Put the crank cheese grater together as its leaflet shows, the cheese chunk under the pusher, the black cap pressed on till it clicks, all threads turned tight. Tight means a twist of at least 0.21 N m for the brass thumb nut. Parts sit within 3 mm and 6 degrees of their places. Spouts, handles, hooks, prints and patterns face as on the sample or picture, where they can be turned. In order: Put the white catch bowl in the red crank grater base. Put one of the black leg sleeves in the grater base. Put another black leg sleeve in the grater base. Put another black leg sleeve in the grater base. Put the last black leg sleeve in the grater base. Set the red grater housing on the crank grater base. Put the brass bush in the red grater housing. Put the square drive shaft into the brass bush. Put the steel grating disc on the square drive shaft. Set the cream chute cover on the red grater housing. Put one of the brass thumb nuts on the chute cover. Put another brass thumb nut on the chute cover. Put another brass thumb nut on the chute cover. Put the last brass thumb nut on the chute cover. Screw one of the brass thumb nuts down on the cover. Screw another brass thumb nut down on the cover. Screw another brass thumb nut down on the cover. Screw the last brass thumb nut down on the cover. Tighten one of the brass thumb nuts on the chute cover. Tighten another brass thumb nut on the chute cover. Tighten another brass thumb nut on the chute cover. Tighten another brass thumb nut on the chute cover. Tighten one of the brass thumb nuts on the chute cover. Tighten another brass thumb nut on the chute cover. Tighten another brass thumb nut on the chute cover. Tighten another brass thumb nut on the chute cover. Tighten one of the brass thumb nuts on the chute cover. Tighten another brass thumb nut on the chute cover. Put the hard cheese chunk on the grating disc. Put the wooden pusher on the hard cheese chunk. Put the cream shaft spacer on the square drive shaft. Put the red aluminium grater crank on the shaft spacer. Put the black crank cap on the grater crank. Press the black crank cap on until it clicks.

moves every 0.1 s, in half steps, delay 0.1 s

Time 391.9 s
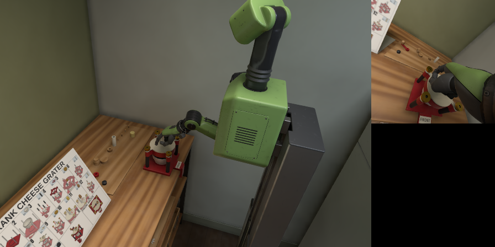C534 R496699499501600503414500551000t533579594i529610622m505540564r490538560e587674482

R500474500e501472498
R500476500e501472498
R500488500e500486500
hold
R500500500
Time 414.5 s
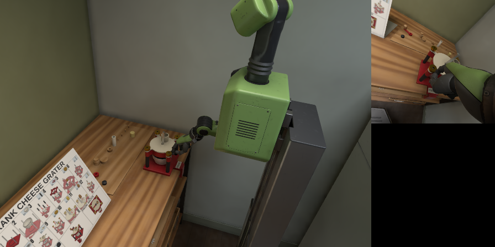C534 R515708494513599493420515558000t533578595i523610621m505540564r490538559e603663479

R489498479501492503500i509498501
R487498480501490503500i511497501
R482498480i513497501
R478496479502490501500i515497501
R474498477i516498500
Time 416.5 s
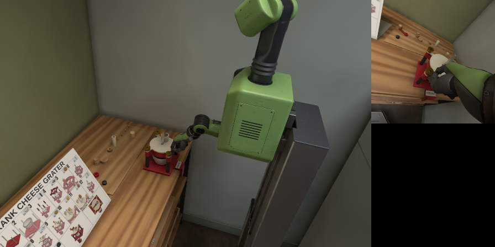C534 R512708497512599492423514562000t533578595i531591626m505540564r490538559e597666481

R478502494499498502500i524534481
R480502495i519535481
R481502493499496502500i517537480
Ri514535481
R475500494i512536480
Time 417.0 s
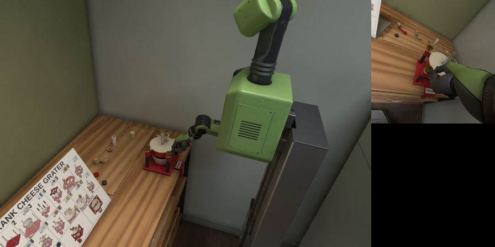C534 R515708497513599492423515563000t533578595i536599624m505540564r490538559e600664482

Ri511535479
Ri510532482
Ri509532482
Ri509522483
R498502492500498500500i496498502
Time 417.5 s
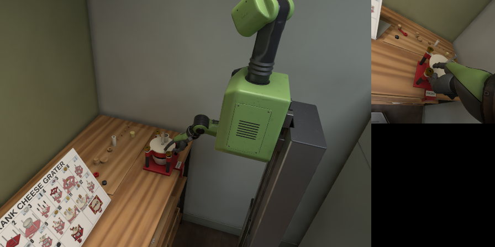C534 R511708497512599492423514562000t533578595i543631607m505540564r490538559e599665481

R513500494i490487511
R518498494500498500500i490483513
R515500495i491488508
R510502492500496500500i496491505
R507502488500494500500i497490505
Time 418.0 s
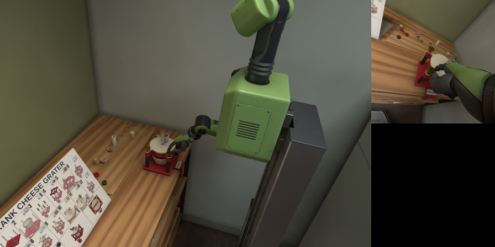C534 R514708496511599492422514561000t533578595i529622616m505540564r490538559e602663481

R509502485500494500500i499489505
R508502484500494500500i501488506
R503500483501492498500i501487506
R497500482499492497500i502487505
R492502483500492500500i503488504
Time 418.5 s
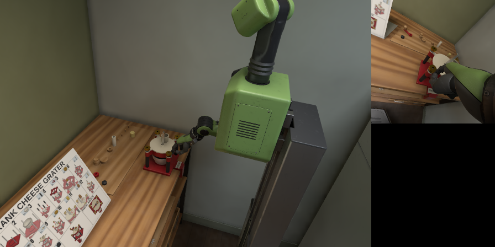C534 R515708494512599493419514557000t533578595i524609622m505540564r490538559e603663479

R491502485500494500500
R493500489500494500500i503503499
R491500492i502508497
R489500495500496500500i501508497
R486500496i501505499
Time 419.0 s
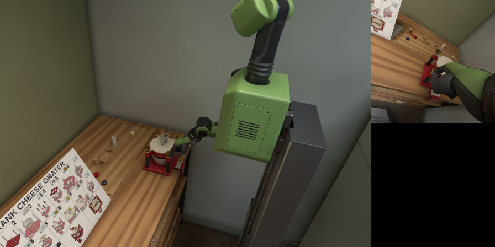C534 R513708491512599493416514553000t533578595i528602624m505540564r490538559e601665475

R482500498i501506498
R480500502i501507498
R482500506i501509497
R484502507i501512497
R486500510500504500500i499511496
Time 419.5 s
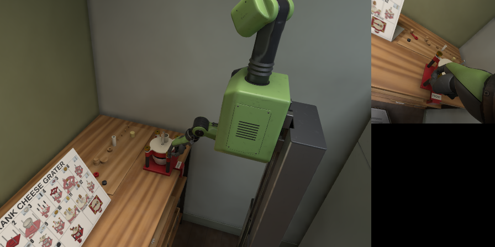C534 R510708491513599494416514552000t533578595i530604624m505540564r490538559e597667474

R487500513i498511496
R491500515500506500500i498510496
R495500516500506500500i497510496
R497498517500508500500i496507497
R501498514500508500500i497501499
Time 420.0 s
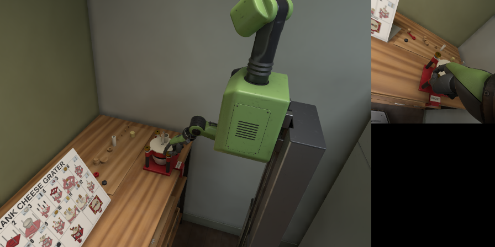C534 R507708493512599493418514556000t533578595i529618618m505540564r490538559e594668476

R503500511500506500500i500495502
R504500509500506500500i501493503
R506500509500506500500i501493503
R509500508500504500500
R507500504500502500500i500494502
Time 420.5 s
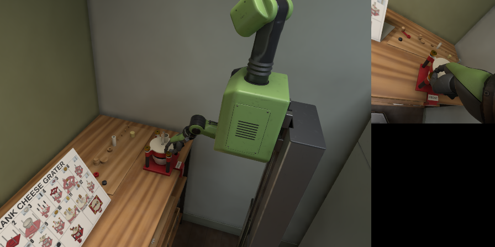C534 R508708496512599492421514560000t533578595i529614620m505540564r490538559e595667479

R503500502i499493503
hold
Ri499493503
Ri499492503
hold
Ri498491503
hold
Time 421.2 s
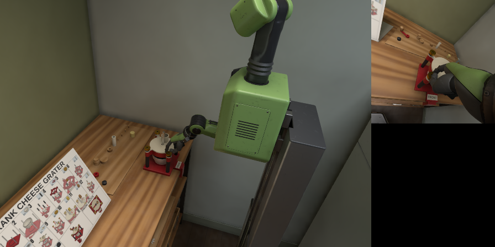C534 R508708496512599493421514560000t533578595i530612620m505540564r490538559e595667479

R504500498i498491503
R508500498
R514500499500502500500i499491503
R517500499i499490503
R518500497
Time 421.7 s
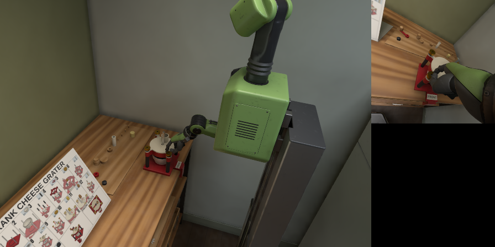C534 R509708497511599492422514561000t533578595i528612621m505540564r490538559e597666480

R516500493i500490503
R514500492
R512500491i502492503
R509500489500496500500i503494502
R507500488500494500500
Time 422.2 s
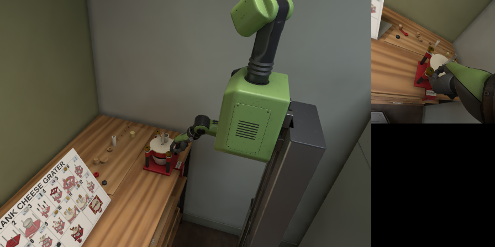C534 R513708496511599492422514562000t533578595i526604623m505540564r490538559e600664481

R506500487500494500500i503500500
R504498486500494500500i503501500
R501498487500494500500i503502499
R499500486500494500500i504504499
R497500486500494500500i504505498
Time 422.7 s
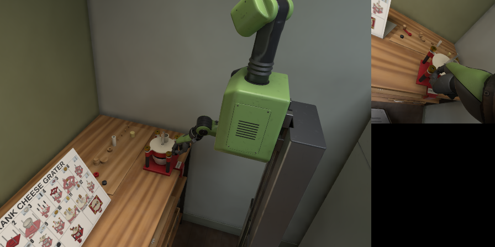C534 R515708494512599493420514558000t533578595i528603624m505540564r490538559e603663479

R494500487500494500500i503503499
R490498489499494502500
R487498490501494503500i502504499
R486500492500494500500
R485500493500496500500i502509497
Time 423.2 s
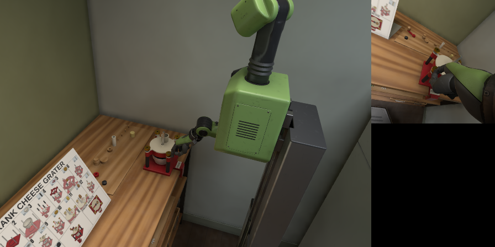C534 R514708492512599493417514554000t533578595i529603624m505540564r490538559e601665476

R483500497i502510496
R481500500i501511496
R482500503i500512495
R482500506i500513495
R483500508i499510496
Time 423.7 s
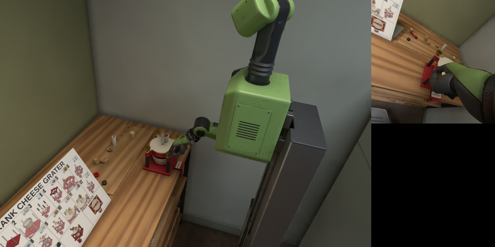C534 R511708490513599493416514553000t533578595i532604623m505540564r490538559e598666474

R486498510i499510496
R490498513500504500500i498507497
R493500512500506500500i497505498
R494500513500506500500i496503499
R497500512500506500500i496502499
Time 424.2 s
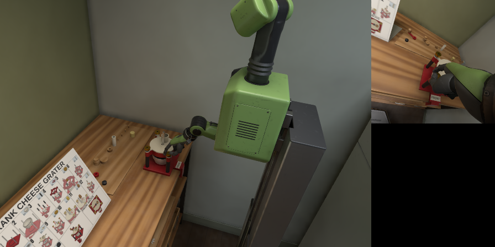C534 R508708492513599493417514554000t533578595i531617618m505540564r490538559e595668475

R501498510500506500500
R502498508500504500500i499493503
R504500509500504500500i501492504
R504500509500506500500i501492504
R507500507500506500500i500495502
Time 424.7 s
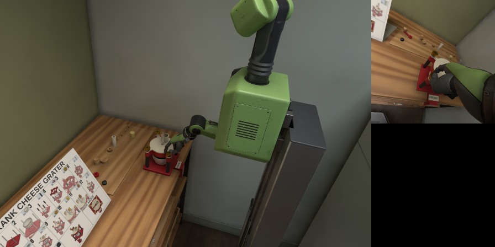C534 R508708495512599493420514559000t533578595i530615619m505540564r490538559e595667478

R511500505500504500500i499494502
R514502504i498494502
R515500502500502500500i498493503
R517500499500502500500
R517500496i499492503
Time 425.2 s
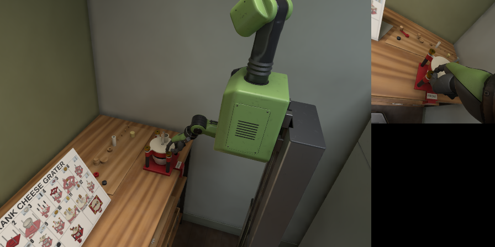C534 R510708497512599492422514561000t533578595i529615619m505540564r490538559e598665480

R515500495i499491504
R514500492i500490504
R514500490500496500500i501490504
R510500487
R507500488500494500500i503494501
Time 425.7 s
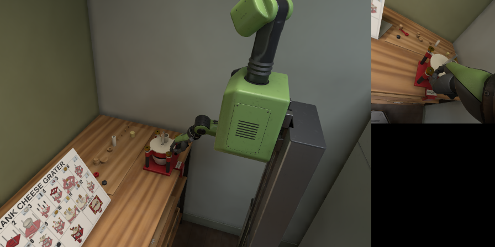C534 R514708496512599492422514561000t533578595i526607623m505540564r490538559e602663481

R504500486500494500500i502495501
R502500485500494500500i503497501
R499500486500494500500i503499500
R498500487500494500500i501507498
R497500489500494500500i500508497
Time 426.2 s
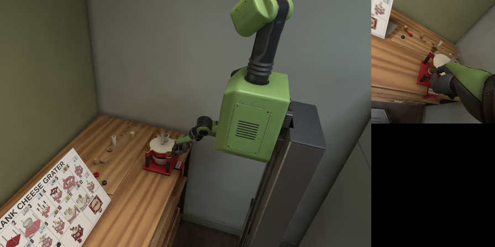C534 R515708493512599493419514557000t533578595i529602624m505540564r490538559e603664478

R494500491500494500500i499505499
R490500494500496500500i500505498
R487500494500496500500i501506498
R485500493500496500500
R484500495i502508497
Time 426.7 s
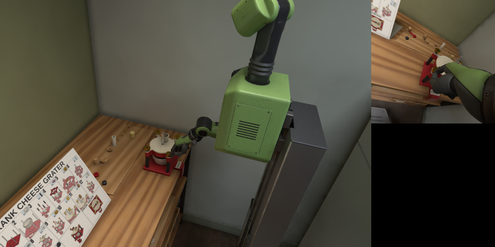C534 R514708491513599493417514554000t533578595i527603623m505540564r490538559e601665476

R482500498i503508497
R482500503i504512496
R481500505i503513495
R481500507i501515495
R484500511500502500500i500512495
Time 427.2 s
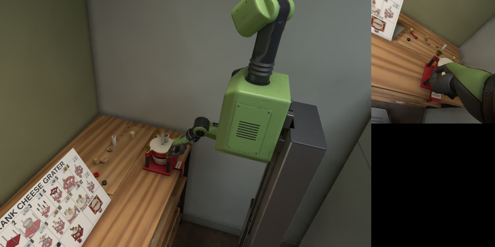C534 R511708491513599493416514553000t533578595i531605623m505540564r490538559e598667474

R490500513500504500500i499509496
R494500513500506500500i497505498
R495500511500506500500i497497502
R496498510500506500500i497497501
R499498509500506500500i497494502
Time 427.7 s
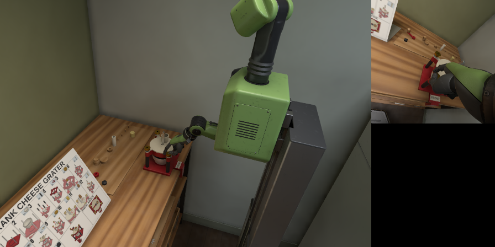C534 R508708493513599493418514555000t533578595i531618618m505540564r490538559e595668476

R503500511500506500500i497494502
R507500511500506500500i498493503
R508500510i498493503
R510500506500504500500i498493503
R511500505500506500500i498495503
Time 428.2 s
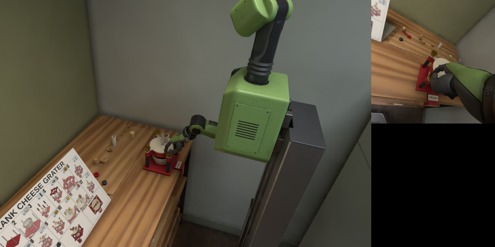C534 R508708496512599493420514559000t533578595i529614619m505540564r490538559e595667479

R514500504i498494503
R515500502i498492503
R516502501500502500500
Ri499491504
R507500497i501491503
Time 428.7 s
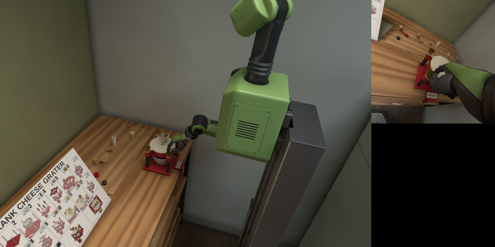C534 R511708497511599492422514562000t533578595i527612620m505540564r490538559e598665481

Ri501491503
Ri502492502
R500500496
Ri503495502
R504500493
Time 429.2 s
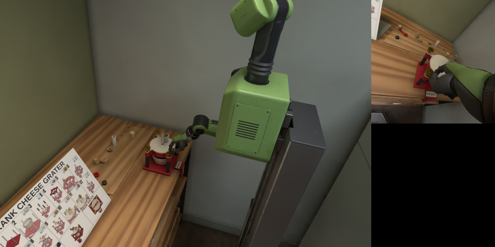C534 R511708497511599492423514562000t533578595i526608622m505540564r490538559e599665481

R508500491i504496501
R511500490500496500500
R512500488i504496501
R508500486500494500500
R507500485500494500500i503499500
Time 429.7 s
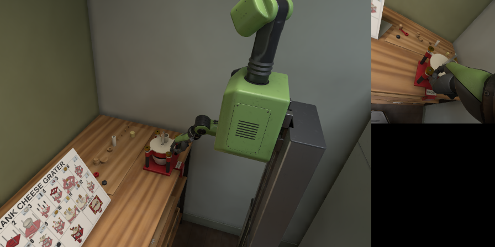C534 R514708496512599492422514561000t533578595i528607622m505540564r490538559e602663481

R502500485500494500500
R501500484500492500500i504501500
R498500485500492500500
R496500483500492500500i504502499
R492500486i503501499
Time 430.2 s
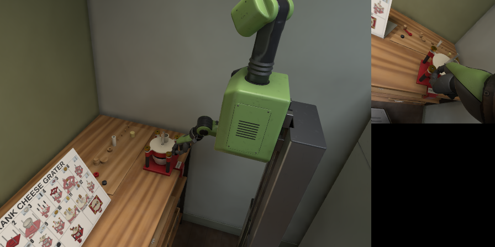C534 R515708494512599493419514558000t533578595i529605623m505540564r490538559e603663478

R490498486499494502500i503505498
R488498488500494500500i502505498
R487498490500494500500i502506498
R485500493i502506498
R483500494499496502500i502507497
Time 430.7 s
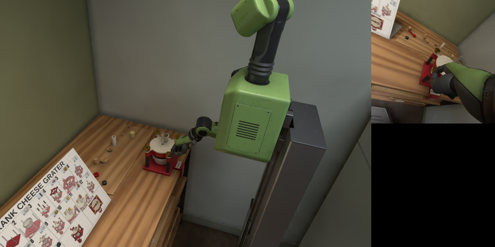C534 R514708491513599493417515554000t533578595i529604623m505540564r490538559e601665476

R482500498
R481500500i501509497
R482500503i501512496
R484500507500502500500i500512496
R486498510i499511496
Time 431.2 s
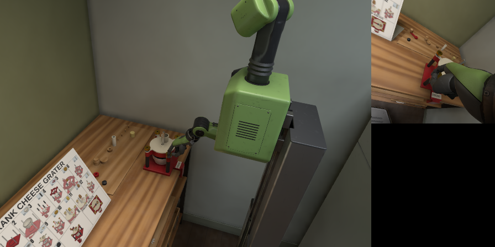C534 R510708491513599493416514553000t533578595i532607622m505540564r490538559e598667474

R488498512500504500500
R493500512
R495500511502506501500i496502499
R498498511501506503500i496501500
R498498511500506500500i496500500
